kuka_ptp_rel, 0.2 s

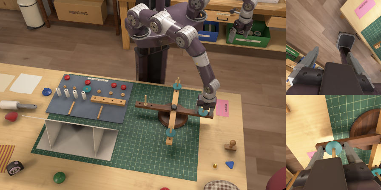R joints -21 77 0 66 0 38 56, 536 -11 96, -1 -1 -100, -58 -82 1, 69. L joints 35 12 11 132 0 25 -35, 285 346 313, 0 0 -100, 0 -100 0, 94. Torso joints 939. Base. Camera 1168 -665 1311, -57 25 -78, 42 91 -1

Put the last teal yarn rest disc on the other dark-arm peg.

R: PTP_REL {A1 0.05, A2 0.03, A3 -0.01, A4 -0.05, A5 0.00, A6 0.02, A7 -0.06}
